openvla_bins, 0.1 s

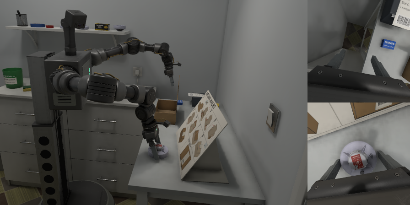R 19 229 1157, 27 92 29, -11 33 -94, 110. L 149 -155 1934, 22 93 31, -8 33 -94, 78. Base. Camera 628, 4 -94 -34

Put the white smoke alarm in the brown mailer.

128 128 128 128 128 128 255 128 128 128 128 128 128 180 128 128 128
